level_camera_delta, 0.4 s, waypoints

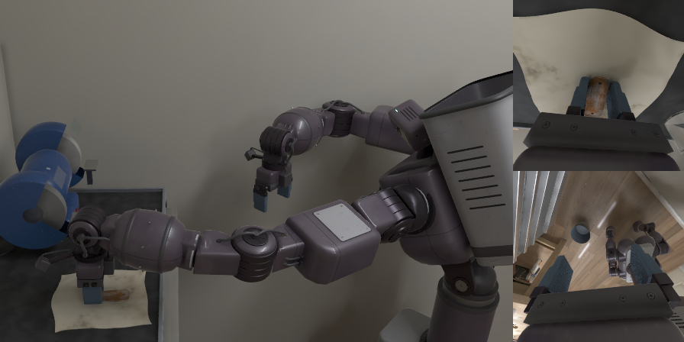R 86 901 1549, 0 100 0, 63 0 78, 94. L -317 934 1161, 0 100 0, -12 0 99, 32. Camera 947, 2 47 88, 100 -5 0

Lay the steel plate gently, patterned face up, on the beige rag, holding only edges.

R500500500 L500500500500500500511
